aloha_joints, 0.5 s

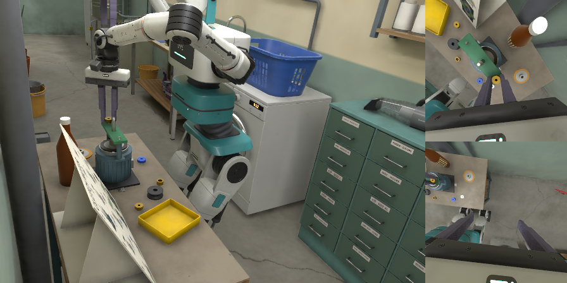R joints -17 131 54 101 136 -106 44, 340 -278 1206, 0 0 -100, 0 -100 0, 128. L joints 121 23 -119 102 116 -71 128, 434 92 962, 0 0 -100, 87 -49 0, 23. Torso joints 341. Base. Camera 699 1192 1432, -47 -77 -43, -87 48 11
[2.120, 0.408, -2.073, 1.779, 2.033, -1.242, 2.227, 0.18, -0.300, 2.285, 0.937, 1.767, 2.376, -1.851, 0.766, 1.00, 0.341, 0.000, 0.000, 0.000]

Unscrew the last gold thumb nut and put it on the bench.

[2.175, 0.386, -2.136, 1.780, 2.089, -1.198, 2.662, 0.00, -0.299, 2.283, 0.937, 1.771, 2.376, -1.849, 0.768, 1.00, 0.342, 0.000, 0.000, 0.000]
